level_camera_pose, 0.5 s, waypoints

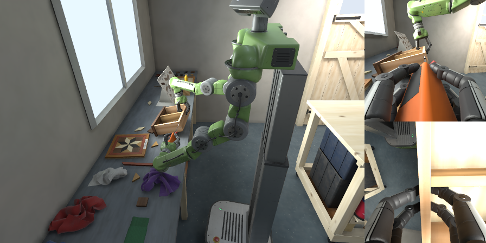R -12 801 1474, 27 96 -5, -94 27 20, 6, tips 18 -11 145, 18 12 145, -18 12 146, -18 -11 145. L -94 785 1125, 23 -2 97, 97 0 -23, 15, tips 21 14 144, 18 -17 145, -18 -19 145, -18 18 145. Base. Camera 1729, -2 51 86, 100 5 0
R497700618527596495406527520006t500500500i500500500m500500500r500500500 L477696531523498597597500477015t500500500i500500500m500500500r500500500 B500500500

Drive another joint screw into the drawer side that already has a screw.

R497700618526596495406527521000t500534477i500453462m500450456r500546462 L477696532523498597597500477001t498469481i499545467m499547466r499453466
